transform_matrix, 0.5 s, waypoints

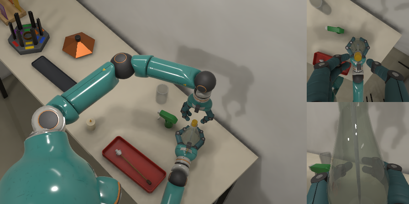R 577 216 98, 60 80 0, 80 -60 -1, 20, tips 0 -21 139, 12 16 138, -12 17 138. L 551 182 256, 0 0 -100, 76 -65 0, 39, tips 0 29 145, 12 -27 146, -12 -27 147. Base. Camera 63 -516 1607, 22 50 -84, 94 -33 5
right matrix: 0.005 0.798 0.603 0.577 -0.005 -0.603 0.798 0.216 1.000 -0.007 0.001 0.098; gripper: 0.020; thumb: 0.000 -0.021 0.139; index: 0.012 0.016 0.138; middle: -0.012 0.017 0.138
left matrix: 0.647 0.763 0.001 0.551 0.763 -0.647 0.003 0.182 0.003 -0.001 -1.000 0.256; gripper: 0.039; thumb: 0.000 0.029 0.145; index: 0.012 -0.027 0.146; middle: -0.012 -0.027 0.147
base: 0.000 0.000 0.000

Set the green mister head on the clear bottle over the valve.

right matrix: 0.006 0.797 0.603 0.577 -0.007 -0.603 0.797 0.216 1.000 -0.009 0.002 0.093; gripper: 0.006; thumb: 0.000 0.008 0.124; index: 0.012 -0.002 0.130; middle: -0.012 -0.001 0.130
left matrix: 0.334 0.943 0.002 0.541 0.943 -0.334 0.005 0.227 0.005 0.000 -1.000 0.251; gripper: 0.043; thumb: 0.000 0.031 0.145; index: 0.012 -0.030 0.146; middle: -0.012 -0.030 0.147
